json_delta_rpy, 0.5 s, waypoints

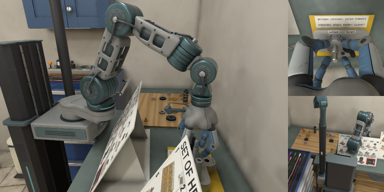R 568 -197 921, 1 0 -100, 71 70 0, 49, tips 0 -34 157, 35 0 157, 0 34 157, -34 0 157. Base. Camera 447 -700 1292, -10 93 -36, 99 11 0

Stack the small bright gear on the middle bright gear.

{"arm": {"position": {"x": -5.1, "y": 58.8, "z": 46.4}, "rotation": {"roll": 0.3, "pitch": 0.1, "yaw": -0.1}, "grip": 0.33, "thumb": {"thumb_x": 0.0, "thumb_y": -2.2, "thumb_z": 0.0}, "index": {"index_x": -0.3, "index_y": 0.0, "index_z": -0.2}, "middle": {"middle_x": 0.0, "middle_y": 1.7, "middle_z": 0.0}, "ring": {"ring_x": -1.2, "ring_y": 0.0, "ring_z": 0.0}}, "base": {"forward": 0.3, "left": 0.0, "turn_left": 0.0}}
